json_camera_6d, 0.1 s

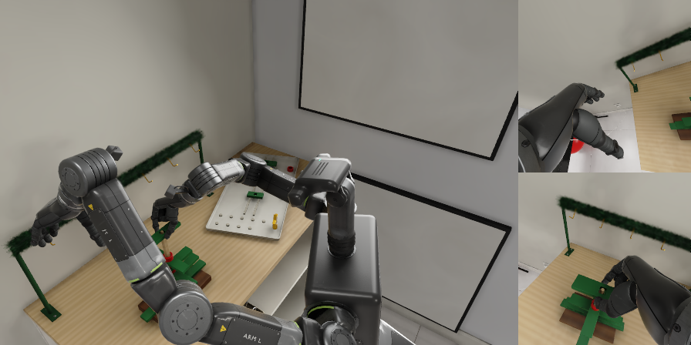R -279 170 1051, -22 94 25, -83 -31 47, 14, tips 15 26 124, 15 65 125, 7 45 62, -10 42 56, -22 41 51. L -387 138 771, 2 82 58, 98 11 -19, 96, tips 15 12 123, 21 -106 124, 4 -106 125, -13 -107 122, -28 -104 102. Base. Camera 1031, -2 -81 -58
{"right": {"position": [-0.279, 0.170, 1.051], "rotation": [-0.522, 0.104, -0.847, -0.825, -0.314, 0.470], "gripper": 0.014, "thumb": [0.015, 0.026, 0.124], "index": [0.015, 0.065, 0.125], "middle": [0.007, 0.045, 0.062], "ring": [-0.010, 0.042, 0.056], "little": [-0.022, 0.041, 0.051]}, "left": {"position": [-0.387, 0.138, 0.771], "rotation": [0.213, -0.568, 0.795, 0.977, 0.107, -0.185], "gripper": 0.096, "thumb": [0.015, 0.012, 0.123], "index": [0.021, -0.106, 0.124], "middle": [0.004, -0.106, 0.125], "ring": [-0.013, -0.107, 0.122], "little": [-0.028, -0.104, 0.102]}, "base": [0.000, 0.000, 0.000]}

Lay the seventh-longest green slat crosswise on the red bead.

{"right": {"position": [-0.278, 0.175, 1.054], "rotation": [-0.522, 0.104, -0.847, -0.825, -0.314, 0.470], "gripper": 0.000, "thumb": [0.017, 0.047, 0.117], "index": [0.018, 0.046, 0.118], "middle": [0.007, 0.045, 0.062], "ring": [-0.010, 0.042, 0.057], "little": [-0.021, 0.041, 0.051]}, "left": {"position": [-0.387, 0.138, 0.770], "rotation": [0.213, -0.567, 0.796, 0.977, 0.107, -0.185], "gripper": 0.096, "thumb": [0.015, 0.012, 0.123], "index": [0.021, -0.106, 0.124], "middle": [0.004, -0.106, 0.125], "ring": [-0.013, -0.107, 0.122], "little": [-0.028, -0.104, 0.102]}, "base": [0.000, 0.000, 0.000]}
